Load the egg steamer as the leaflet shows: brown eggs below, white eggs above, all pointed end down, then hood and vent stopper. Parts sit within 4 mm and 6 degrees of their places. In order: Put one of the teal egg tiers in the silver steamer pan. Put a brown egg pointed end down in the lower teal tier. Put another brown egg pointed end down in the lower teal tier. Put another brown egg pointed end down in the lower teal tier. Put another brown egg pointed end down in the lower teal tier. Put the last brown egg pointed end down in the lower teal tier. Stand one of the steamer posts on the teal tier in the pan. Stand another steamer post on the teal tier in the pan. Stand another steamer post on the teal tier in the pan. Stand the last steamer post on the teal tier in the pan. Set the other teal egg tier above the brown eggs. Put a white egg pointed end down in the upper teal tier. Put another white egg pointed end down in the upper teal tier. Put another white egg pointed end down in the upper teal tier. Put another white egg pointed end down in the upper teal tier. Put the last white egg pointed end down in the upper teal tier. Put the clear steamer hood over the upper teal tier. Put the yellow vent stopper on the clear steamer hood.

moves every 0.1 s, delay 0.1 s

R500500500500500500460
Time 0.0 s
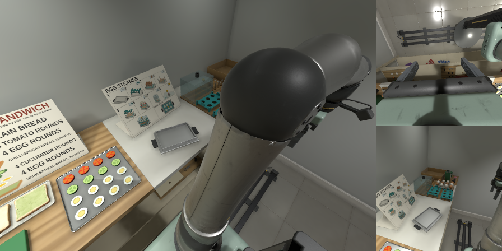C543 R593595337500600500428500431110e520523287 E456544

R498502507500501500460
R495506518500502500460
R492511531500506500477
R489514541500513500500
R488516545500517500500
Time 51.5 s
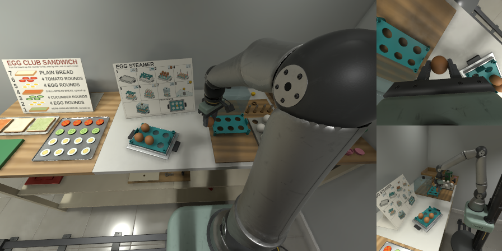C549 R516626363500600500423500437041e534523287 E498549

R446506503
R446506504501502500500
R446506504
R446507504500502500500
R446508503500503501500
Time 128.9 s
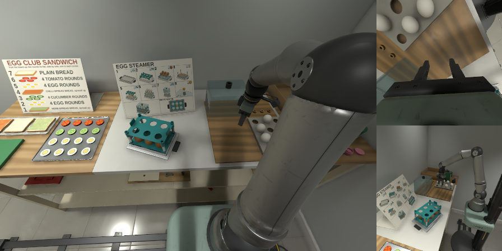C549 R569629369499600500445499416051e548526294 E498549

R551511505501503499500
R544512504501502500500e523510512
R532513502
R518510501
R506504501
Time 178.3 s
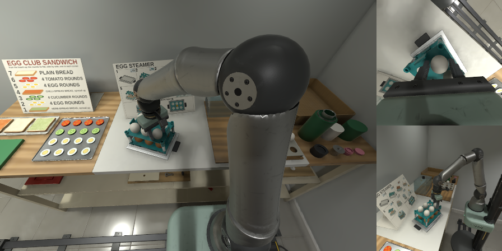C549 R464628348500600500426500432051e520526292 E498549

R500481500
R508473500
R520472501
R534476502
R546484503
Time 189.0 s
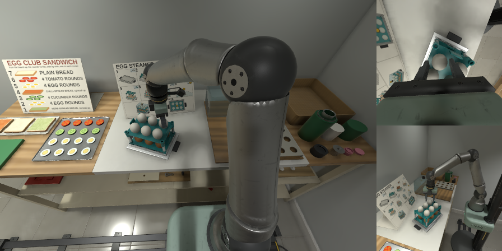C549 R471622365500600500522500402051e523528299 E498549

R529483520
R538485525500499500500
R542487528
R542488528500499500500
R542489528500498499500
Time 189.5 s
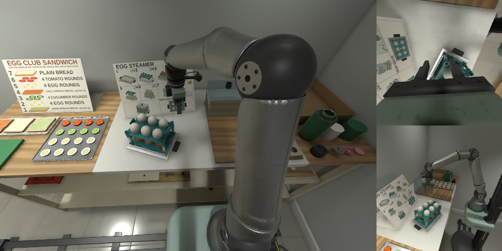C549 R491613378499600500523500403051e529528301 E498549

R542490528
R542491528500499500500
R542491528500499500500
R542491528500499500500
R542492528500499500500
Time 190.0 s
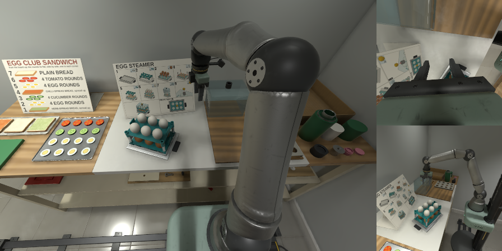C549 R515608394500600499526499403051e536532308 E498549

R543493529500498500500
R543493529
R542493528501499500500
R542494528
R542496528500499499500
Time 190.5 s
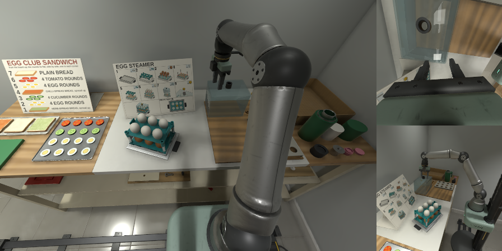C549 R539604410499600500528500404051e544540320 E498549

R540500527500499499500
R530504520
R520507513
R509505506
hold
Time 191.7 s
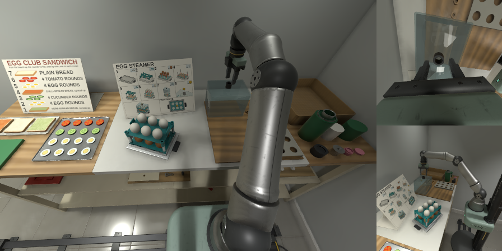C549 R553606419500600500529500404051e549550329 E498549

R499517500
R500518500
R500514500
R500509500
R500504500
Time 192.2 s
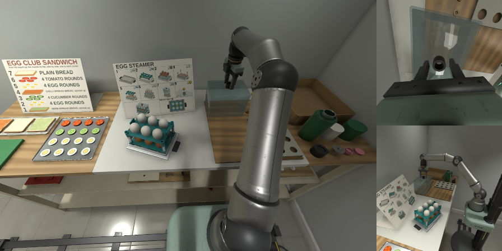C549 R553614419499600500531500405051e550550329 E498549

hold
R500500500500500500469
hold
hold
hold
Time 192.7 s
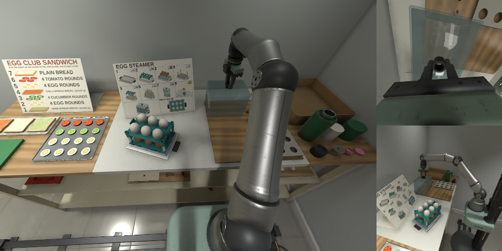C549 R553614419499600500531500405031e550550329 E498549

R500498500
R500487500
R499473499
R492460495501501500500
R484452491501503500500
R474453484500504500500
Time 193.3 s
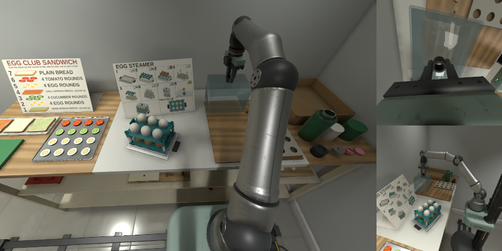C549 R549599417499600500528500404031e547547327 E498549

R466462480500504500500
R461470476500504500500
R457475474500504500500
R455479473500505500500
R454483473500505500500
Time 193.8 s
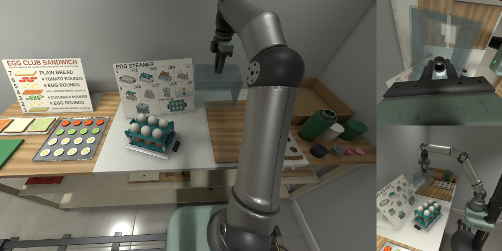C549 R527583404500600500519500402031e538536315 E498549

R455486472500504500500
R454488472500504500500
R453490472500505500500
R453491472500505500500
R453492472500504500500
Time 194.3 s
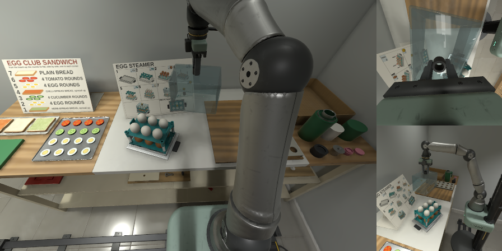C549 R501577389500600500510500400031e530529303 E498549

R453492472500504500500
R453493472500504500500
R453494471500504501500
R453494471500504501500
R453495472500504500500
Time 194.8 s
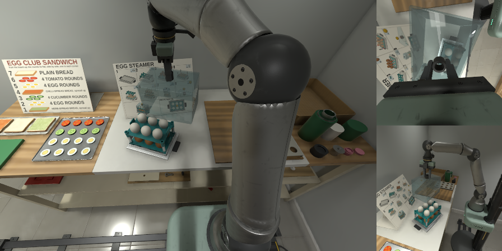C549 R475575373500600500501500400031e523527297 E498549

R453497472500504500500
R456499473500504500500
R466504479
R478506487
R490504494
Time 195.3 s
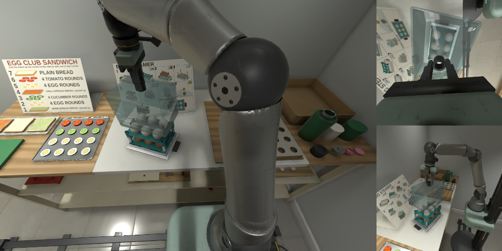C549 R454576361500600501496501400031e516528295 E498549

hold
hold
hold
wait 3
R501506501499500500500
R502514502
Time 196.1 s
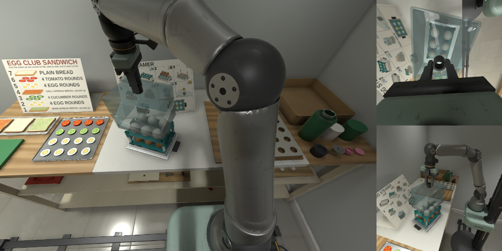C549 R453578360500600500496500400031e516528296 E498549

R501526502
R500535500500501501500
R500539499
R501538500
R500539500
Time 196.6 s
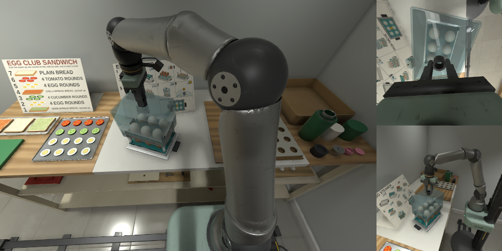C549 R454597361499600500495500400031e517528296 E498549

R500537500
R501527499
R501518499
R500515499
R500518500
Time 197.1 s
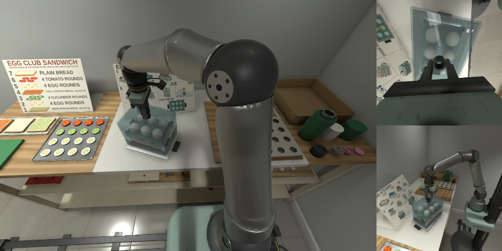C549 R454613361499600499495499400031e516529299 E498549

R501507500
hold
hold
R501496502
R501486502
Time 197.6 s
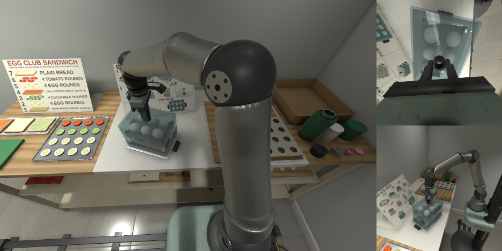C549 R454613361499600499495499400031e516529299 E498549

R501476501500500499500
R500471500
R500472500
R500473500
R500473500
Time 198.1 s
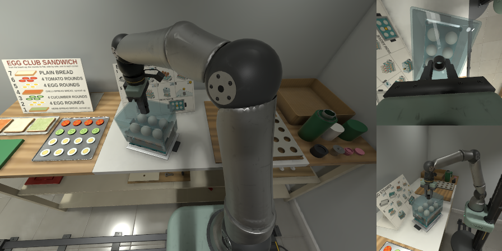C549 R454599361500600499495499400031e517528297 E498549

R500472500
R500473500
R500473500
R500473500
R500474500
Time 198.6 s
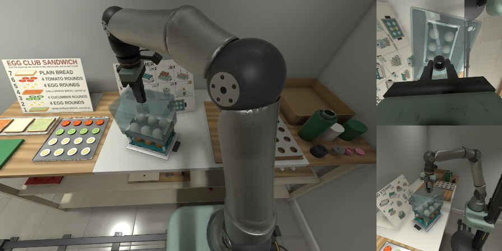C549 R454584361500600499495499400031e517528296 E498549

R500476500
R500479500
R500488500
R500496500
hold
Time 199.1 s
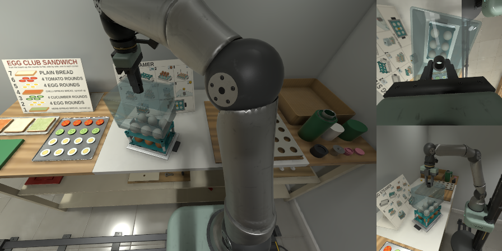C549 R454576361500600499495499400031e516528296 E498549

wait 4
R500505500
R500514500
R501526499
R501535499
R500539500
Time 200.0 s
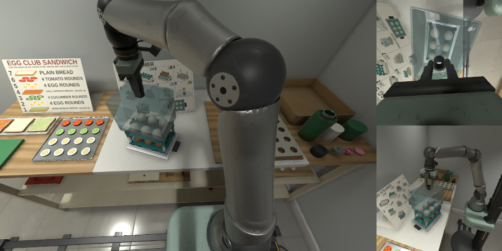C549 R454586361500600500495500400031e517527296 E498549

R500539500
R500539500
R500537500
R500528499
R500518499
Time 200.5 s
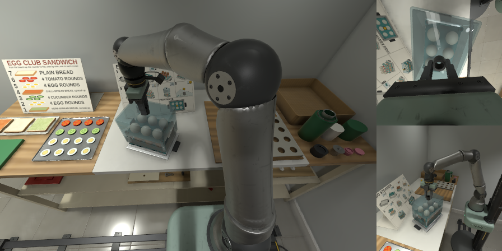C549 R454608361500600500495500400031e516529298 E498549

R500515499
R500514500
R501506500
hold
hold
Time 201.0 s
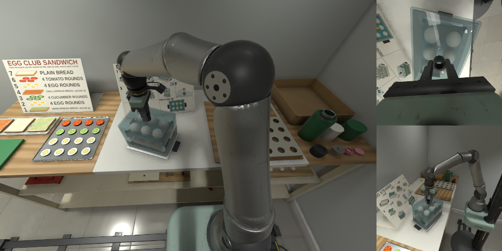C549 R453613361500600500495500400031e515529300 E498549

R501496502
R501486502
R501476501
R500471499
R500472500
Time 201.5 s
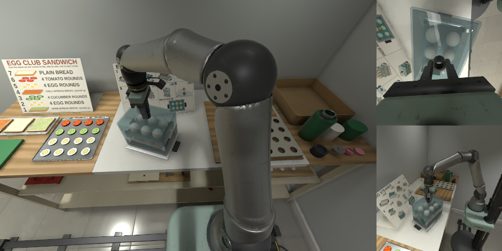C549 R454606361500600499495499400031e516529298 E498549

R500473500
R500473500
R500472500
R499473500
R500473500
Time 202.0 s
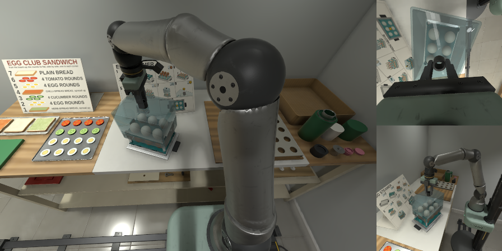C549 R454592361500600499495499400031e517528296 E498549

R500473500
R500474500
R500476500
R500479500
R500487500
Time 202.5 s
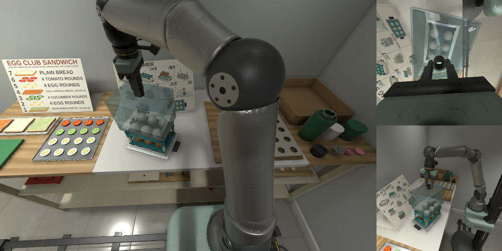C549 R454578361500600499495499400031e516528296 E498549

hold
hold
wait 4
R500506500500500501500
R500515500
R501526500
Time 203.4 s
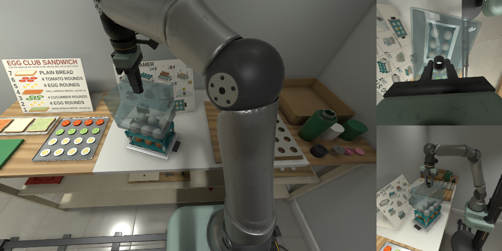C549 R454579361499600500495500400031e517528296 E498549

R501535500
R500539500
R500539499
R500539499
R500537499
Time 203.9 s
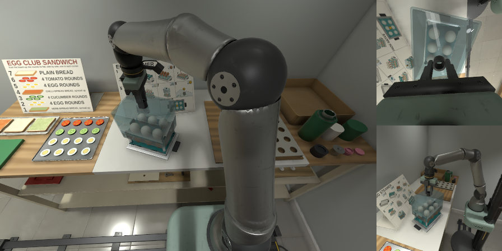C549 R454599361499600500495500400031e517528297 E498549

R500528500
R500518500
R501515500
R501513499
R501506500
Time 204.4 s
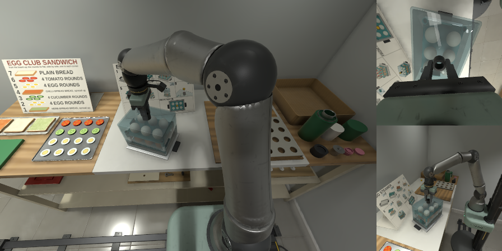C549 R454613361499600499495499400031e516529299 E498549

R501505501
hold
hold
R501495502
R501486502
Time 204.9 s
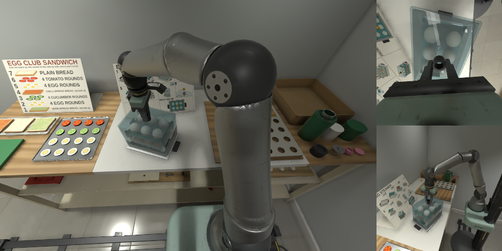C549 R454613361499600499495499400031e516529299 E498549

R501476501
R500472500
R500472500
R500472500
R500472499
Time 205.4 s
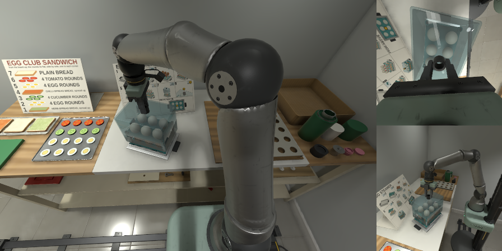C549 R454599361499600499495499400031e517528297 E498549

R500473499
R499473500
R500473500
R500474500
R500474500
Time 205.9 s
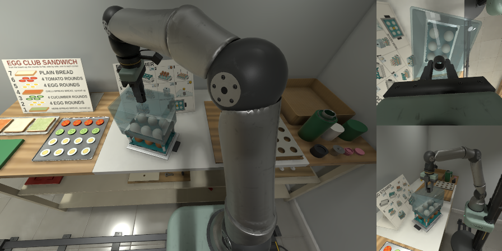C549 R454584361499600499495499400031e517528296 E498549

R500476500
R500479500
R500487500
hold
hold
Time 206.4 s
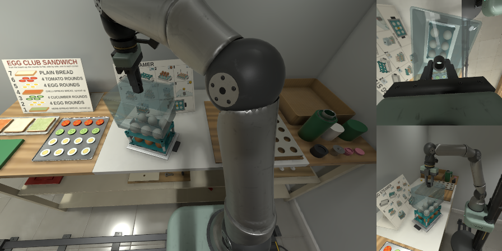C549 R454576361499600499495499400031e516528296 E498549

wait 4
R500506500
R500515500
R501526500500501499500
R501535500
R500539500
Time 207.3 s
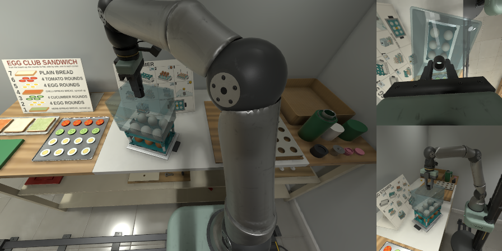C549 R454586361499600500495500400031e517528296 E498549

R500539499
R500539499
R500537500
R500528500
R500518499
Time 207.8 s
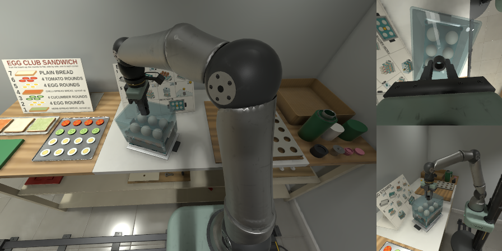C549 R454608361500600500494500400031e516529298 E498549

R500515499
R500518501
R501506500
hold
hold
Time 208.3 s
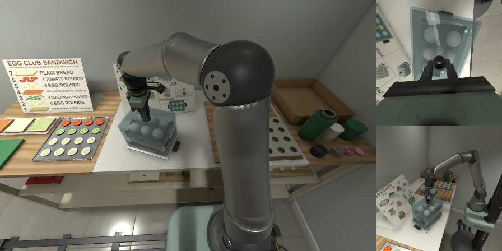C549 R453613361500600500495500400031e515529300 E498549

R502495501
R502486501
R501475501
R500471500
R500472500
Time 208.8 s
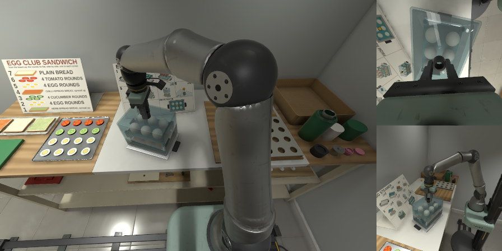C549 R454606361500600499495499400031e516529298 E498549

R500473500
R500472500
R500472500
R499473500
R500474500
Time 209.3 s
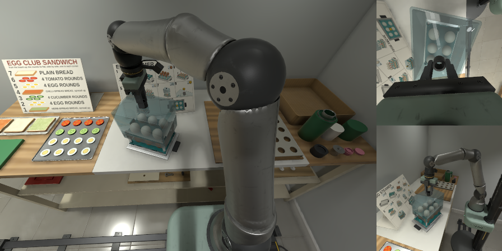C549 R454592361500600499495499400031e517528296 E498549

R500474500
R500474500
R500476500
R500479500
R500487500
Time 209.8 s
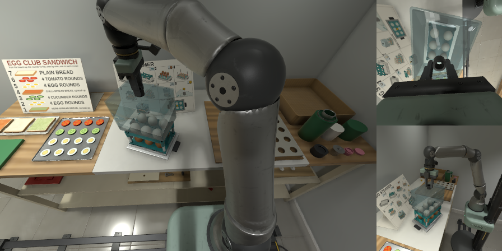C549 R454578361500600499495499400031e516528296 E498549

hold
hold
hold
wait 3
R499503499
R499509498
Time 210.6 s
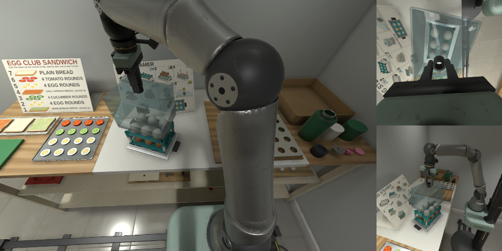C549 R454577361500600500495500400031e516528296 E498549

R499522498
R500534499
R500539500
R500539500
R501539500
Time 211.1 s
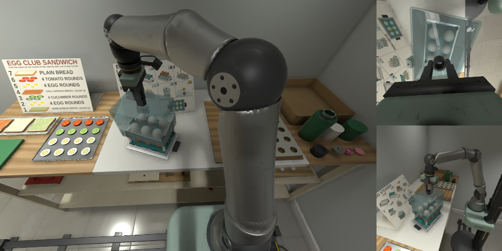C549 R453596360499600500495500400031e517528296 E498549

R501537500
R500528500
R500518499
R500514499
R500512500
